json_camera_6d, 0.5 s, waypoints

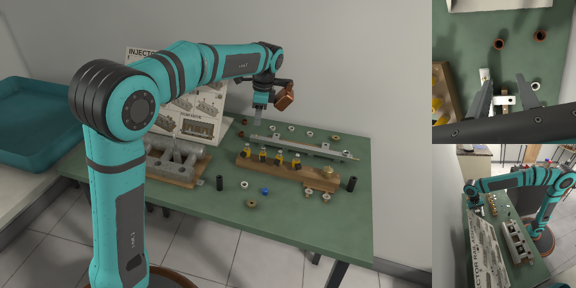R 147 -89 1046, -3 78 63, 19 -61 77, 39. Camera 671, -3 -78 -62
{"arm": {"position": [0.147, -0.089, 1.046], "rotation": [-0.981, -0.145, 0.126, 0.189, -0.612, 0.768], "gripper": 0.039}}

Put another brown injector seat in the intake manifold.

{"arm": {"position": [0.100, -0.058, 1.085], "rotation": [-0.897, -0.428, -0.112, 0.197, -0.613, 0.765], "gripper": 0.039}}
